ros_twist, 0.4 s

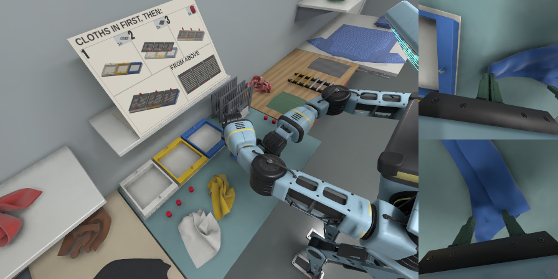R 460 118 23, 0 -1 -100, 1 -100 1, 60. L 641 151 50, -1 0 -100, -100 -2 1, 2. Base. Camera 282 596 821, 50 -42 -76, -71 -69 -9

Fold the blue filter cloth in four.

right_twist: {linear: {x: 0.016, y: -0.009, z: 0.036}, angular: {x: 0.01, y: 0.02, z: 0.04}}
right_gripper: {position: 0.051}
left_twist: {linear: {x: 0.000, y: 0.000, z: 0.000}, angular: {x: 0.00, y: 0.00, z: 0.00}}
left_gripper: {position: 0.001}
cmd_vel: {linear: {x: 0.000, y: 0.000}, angular: {z: 0.000}}
